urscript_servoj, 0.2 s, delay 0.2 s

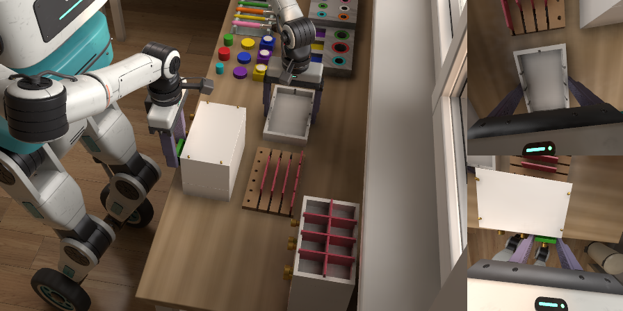R joints 104 19 -113 111 -86 68 75, 386 -42 112, 5 2 -100, 24 -97 0, 57. L joints 88 38 -113 75 -85 66 -39, 539 264 17, 0 0 -100, -97 -24 0, 110. Torso joints 346. Base. Camera 871 -745 1090, -28 58 -76, 90 44 0
servoj([1.8182, 0.3367, -1.9636, 1.9332, -1.5048, 1.1868, 1.3067]) # right
rq_move(141) # right
servoj([1.5375, 0.6547, -1.9688, 1.3171, -1.4886, 1.1590, -0.6747]) # left
rq_move(36) # left
set_torso([0.346])
set_base([0.000, 0.000, 0.0000])

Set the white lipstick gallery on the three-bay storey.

servoj([1.8465, 0.3478, -1.9788, 2.0018, -1.5078, 1.1708, 1.3584]) # right
rq_move(56) # left
set_base([0.000, 0.000, 0.0001])
